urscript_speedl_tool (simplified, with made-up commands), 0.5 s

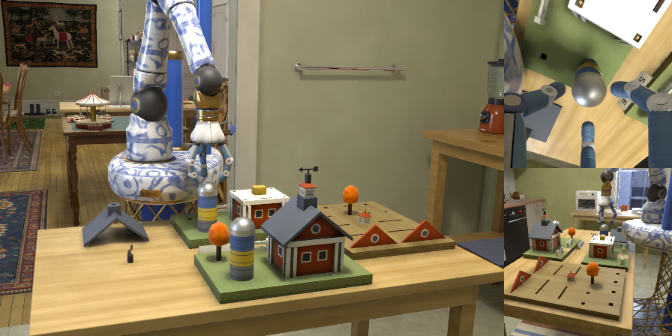R -112 333 1456, 0 100 0, 30 0 -95, 63, tips 0 -39 147, 34 20 146, -34 20 147. Base. Camera 488, 0 21 98, 100 -2 0

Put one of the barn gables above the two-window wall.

speedl(in_tool([0.000, 0.000, -0.044, 0.00, 0.00, 0.00]), a=5)
rq_move(142)
set_thumb([0.000, 0.000, 0.000])
set_index([0.000, 0.000, 0.000])
set_middle([0.000, 0.000, 0.000])
set_base([0.000, 0.000, 0.000])
